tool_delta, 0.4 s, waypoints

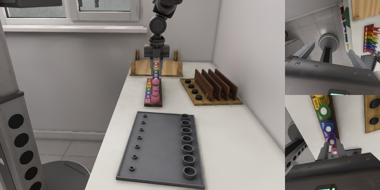R 63 326 952, 0 100 0, 100 0 -6, 26. L -295 55 1279, 0 100 0, 85 0 -52, 110. Camera 473, 0 42 91, 100 0 0

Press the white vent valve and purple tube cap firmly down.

R500500507500500500500 L500500501
